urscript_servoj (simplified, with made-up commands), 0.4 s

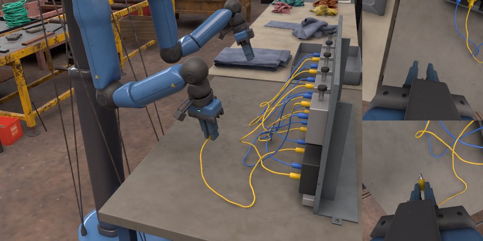R joints 7 -1 120 15 -111 -73, 434 -204 129, 14 22 -97, 95 -31 7, 13. L joints 42 1 124 13 -107 -31, 409 440 172, 37 3 -93, 8 -100 0, 24. Torso joints 775. Base. Camera 732 -1136 681, -35 82 -46, 93 37 -4
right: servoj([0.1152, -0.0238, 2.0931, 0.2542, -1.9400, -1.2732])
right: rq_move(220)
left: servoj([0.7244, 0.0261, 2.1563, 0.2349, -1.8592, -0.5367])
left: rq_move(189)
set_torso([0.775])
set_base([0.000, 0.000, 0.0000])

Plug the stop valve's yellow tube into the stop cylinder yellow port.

right: servoj([0.1196, 0.1445, 2.0138, 0.2149, -1.9236, -0.8212])
right: rq_move(255)
set_base([0.000, 0.000, -0.0002])
